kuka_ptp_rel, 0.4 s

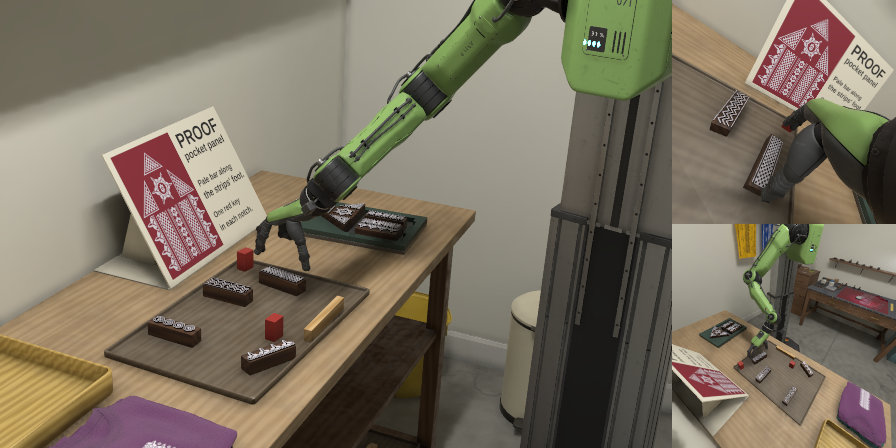R joints -18 42 85 -70 100, 291 -544 75, 0 -5 -100, 3 -100 5, 96, tips 15 -12 123, 24 104 125, 7 106 125, -10 41 66. Torso joints 877. Base. Camera 1601 526 854, -75 -54 -39, -59 80 3

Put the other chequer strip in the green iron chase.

PTP_REL {A1 2.32, A2 -2.05, A3 -5.18, A4 3.57, A5 -2.00}
